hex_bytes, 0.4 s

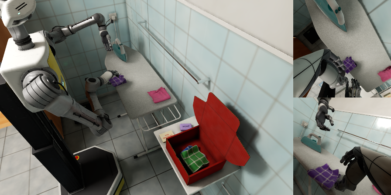R -314 887 1126, 21 82 54, 60 -54 59, 62, tips 12 12 134, 25 90 135, 7 90 135, -11 91 131. L -328 738 1343, 36 38 -86, 15 -93 -34, 22, tips 15 -31 134, 25 -69 136, 7 -70 135, -11 -70 131. Base. Camera 999, -4 70 71, 100 6 0

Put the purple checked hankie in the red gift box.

A14760A9879688576C6608008008008008008008008008008008008008057FC800800800800C9F800800800800800800800800800800800800800800800
